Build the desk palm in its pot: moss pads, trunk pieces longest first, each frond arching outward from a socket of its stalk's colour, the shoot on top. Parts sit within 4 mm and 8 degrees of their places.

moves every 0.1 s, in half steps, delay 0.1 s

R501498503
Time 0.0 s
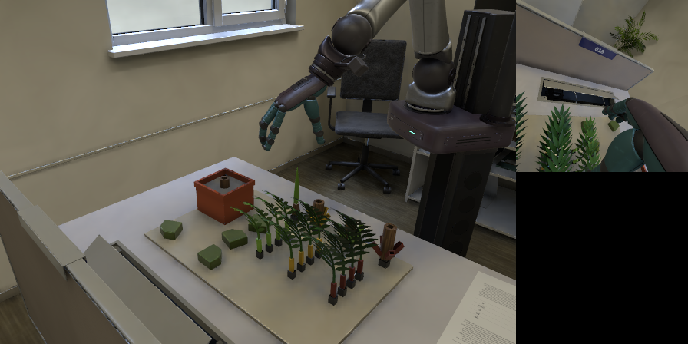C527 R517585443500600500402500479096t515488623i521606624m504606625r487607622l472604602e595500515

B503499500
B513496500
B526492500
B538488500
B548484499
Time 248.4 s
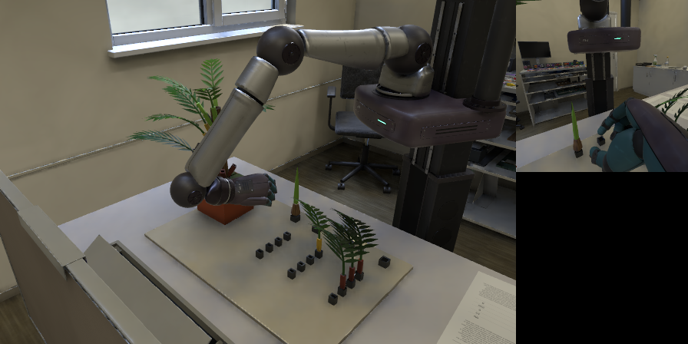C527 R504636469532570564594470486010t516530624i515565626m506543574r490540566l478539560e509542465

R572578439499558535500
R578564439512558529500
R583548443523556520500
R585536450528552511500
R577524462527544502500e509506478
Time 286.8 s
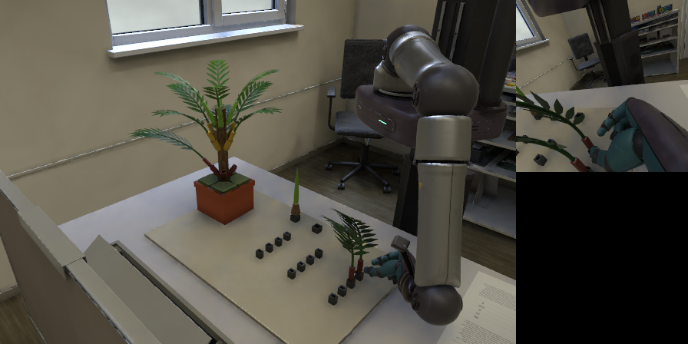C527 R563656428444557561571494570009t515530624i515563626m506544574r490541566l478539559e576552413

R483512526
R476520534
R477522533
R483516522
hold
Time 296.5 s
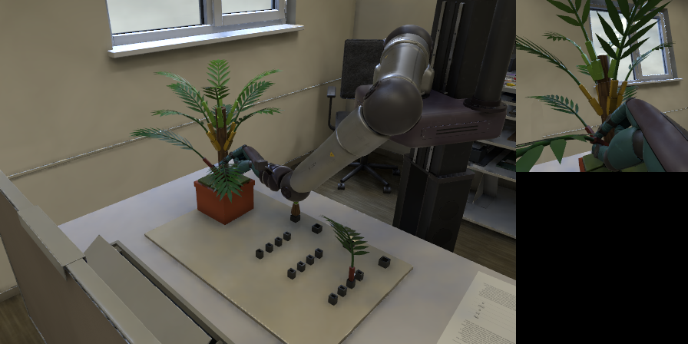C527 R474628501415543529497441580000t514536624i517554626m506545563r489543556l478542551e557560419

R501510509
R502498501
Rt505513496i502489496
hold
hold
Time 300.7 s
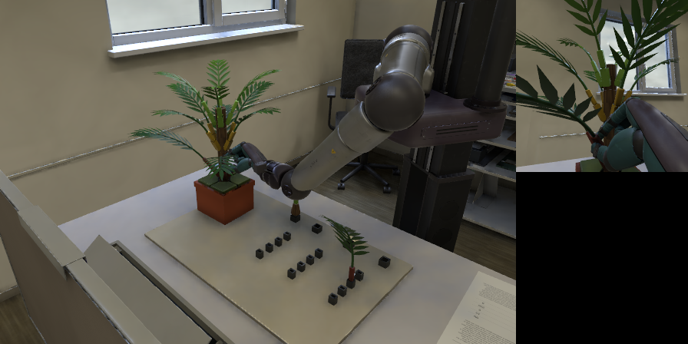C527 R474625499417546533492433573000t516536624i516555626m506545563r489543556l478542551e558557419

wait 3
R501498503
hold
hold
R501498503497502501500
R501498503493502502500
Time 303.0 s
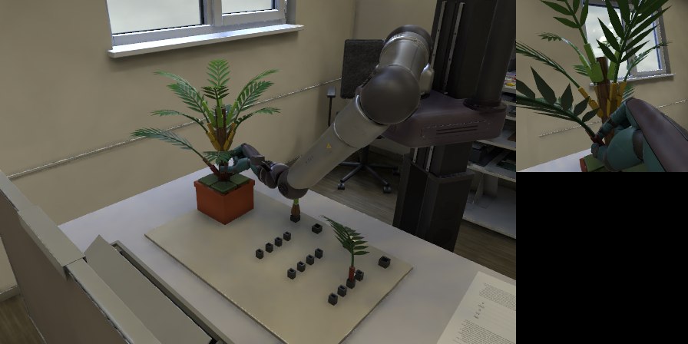C527 R474626500416545530500445583000t516536624i516555626m506545563r489543556l478542551e555554419

R501508509
R503510511
R503510511
R503510509
R501508509
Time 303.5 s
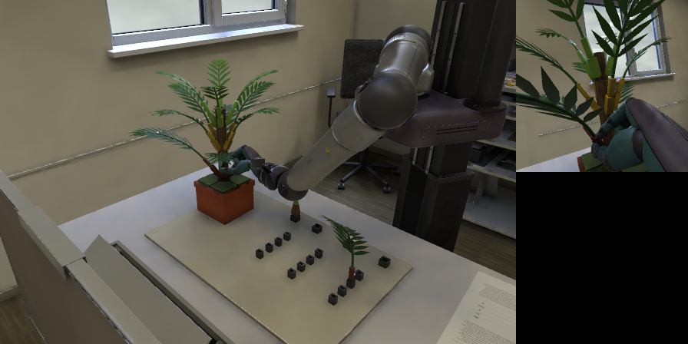C527 R474628501416545530500445583000t516536624i516555626m506545563r489543556l478542551e555556420

R502506507
hold
hold
hold
R501500503t500509497i502491497
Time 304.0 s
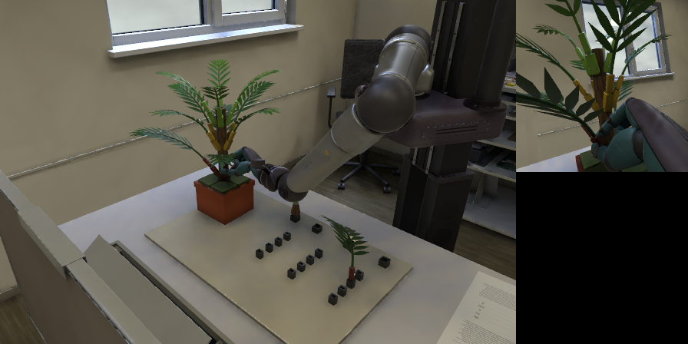C527 R474629502416545530500445583000t516536624i516555626m506545563r489543556l478542551e555558420

Rt500503499i501497499
Rt500499500i500501500
Rt500497500i499503500
Rt500495500i499505500
Rt500493500i499509499m500498503r500498504l501498503
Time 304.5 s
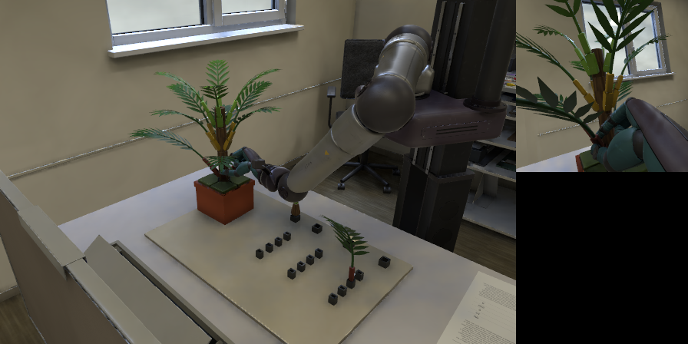C527 R474629502416545530500445583004t515533624i516557626m506545563r489543556l478542551e554558420

Ri499507499m500499504l501497505
Rt499500501i499504500m500499508r500498507l501497505
R504498501t500502500r500500504l500499505
R518490497m500500503r500500502
R535482490t500501500m500500502r500500502l500500503
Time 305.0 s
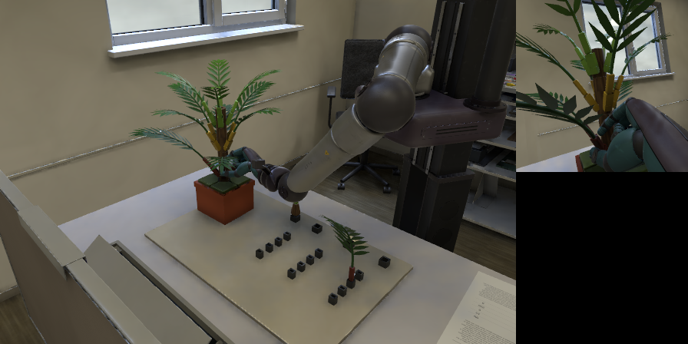C527 R475629502416545530500445583009t515530624i515564626m506543571r490541562l478539558e555558420

R552474483m500500502r500500502l501500502
R565470475500502500500
R584468460500504500500m500500502r500500502
R601472442499508497500
R615478423499512496500r500499501
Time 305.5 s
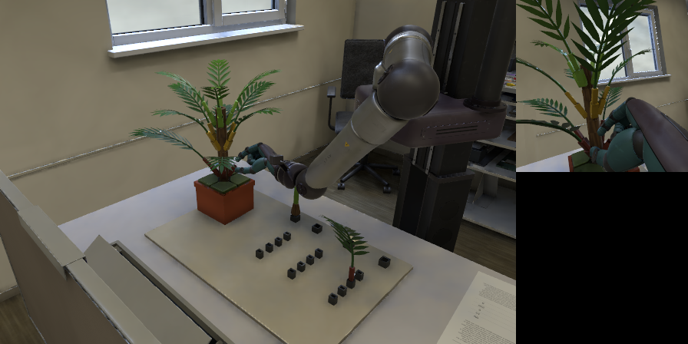C527 R489623495416545531502445583009t515530625i515564626m506543573r490541565l479539560e565547416

R622488409498516493500r500499501
R627498400496520492500
R629506399496522494500e544436501
R629516399493522496500e542456501
R628522402490522497500e538474500
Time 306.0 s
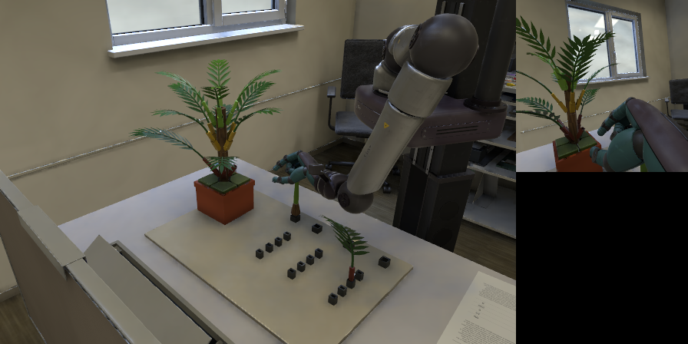C527 R513622477422549540509446584009t515530625i515564626m506543574r490540566l479539560e573533416

R627528404490524499500e532488498
R625534406488524498500e527502496
R624544407485526500500e525518493
R622552407483528501500e524532491
R618562406482532503500
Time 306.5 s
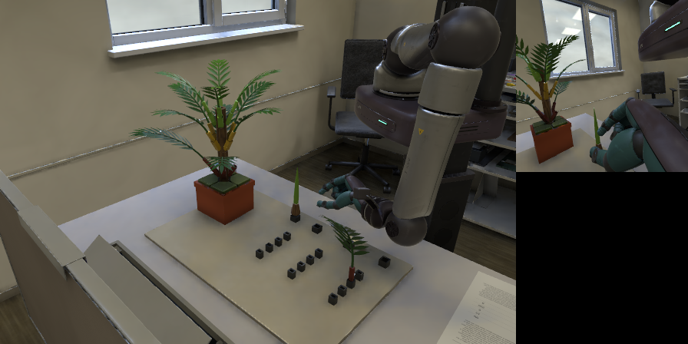C527 R542631455431554549525455586009t515530625i515564626m506543574r490540566l479539560e581531415

R611568401479534506500
R596574398476536509500
R575576396472538514500
R544574401472540521500
R516570411471540524500
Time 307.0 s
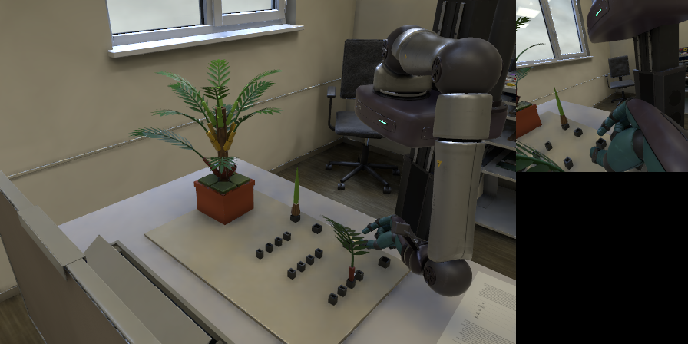C527 R562646434440558556550472582009t515530625i515564626m506543574r490540566l479539560e582545413

R487560429475538526500e478566503
R471548447478532524500
R469532467483524520500
R474520481487516515500
R485510493
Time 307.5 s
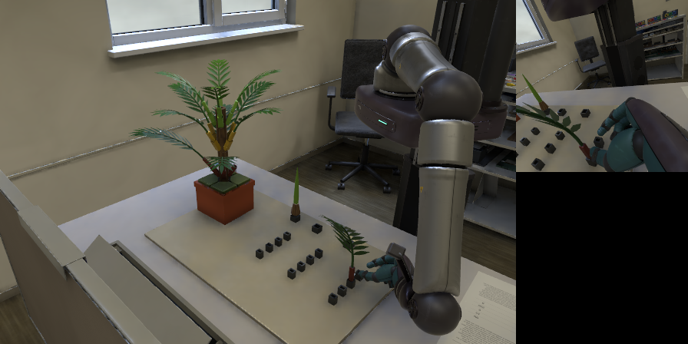C527 R558655423444557560570493571009t515530625i515564626m506543574r490540566l479539560e577555413

hold
hold
hold
R489506513
R480514523
R474522529
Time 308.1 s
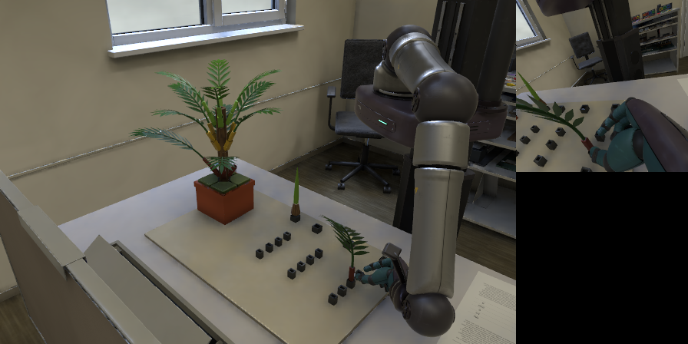C527 R557656422444557560571495571009t515530625i515564626m506543574r490540566l479539560e577555414

R476522530
R485516520
R492508512498498499500
hold
Rt500505500i501493500
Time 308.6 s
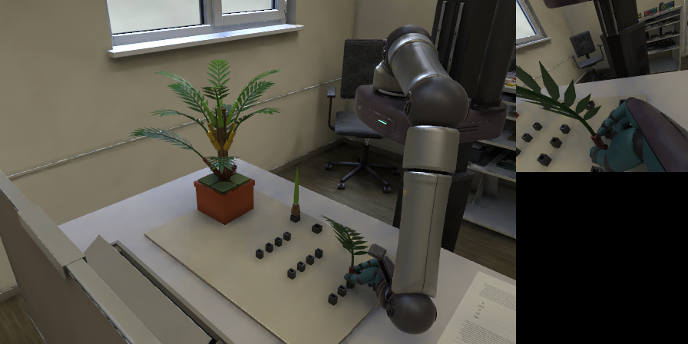C527 R552660427444557560570495571009t515530625i515564626m506543574r490540566l479539560e574557414

R502498501500500500500
Rt500505500i501493500
Rt500505500i501493500
Rt500505500i500498500
Rt500503500i500499499
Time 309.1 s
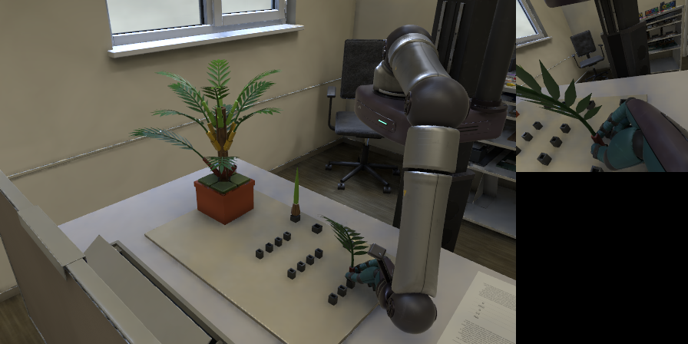C527 R552660427444557560570495571000t515536625i516557627m506543574r490540566l479539560e574557414

Rt500504498i501491497r500500499
Rt501509496i502488495m500500498r500500497l500500498
Rt501513495i503485494m500500497l501500497
Rt501514495i502487495m500500497r500500497
Ri502488495m500500497r500500497l501501497
